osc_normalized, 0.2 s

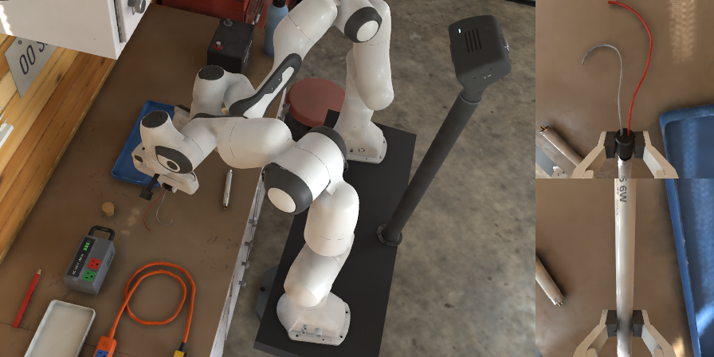R 502 47 65, 4 20 -98, 98 -21 0, 15. L 538 211 62, -10 1 -99, 97 -21 -10, 18. Camera 133 1046 1395, 8 -58 -81, -95 -28 11

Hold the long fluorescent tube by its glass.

[0.000, 0.000, 0.000, 0.000, 0.000, 0.000, 1.00, -0.004, -0.026, 0.000, 0.000, 0.000, 0.000, 0.99]
